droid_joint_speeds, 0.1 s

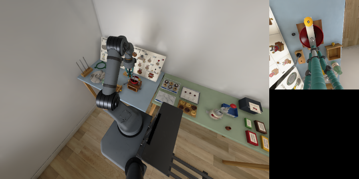R joints 11 64 44 88 -15 56 59, 325 -437 158, -1 0 -100, -53 85 0, 23. Torso joints 874. Camera -26 106 846, 27 -49 -83, -88 -48 0

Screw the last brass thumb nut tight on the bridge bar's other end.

[0.00, 0.00, 0.00, 0.00, 0.01, 0.00, -0.01, 0.73, 0.000]
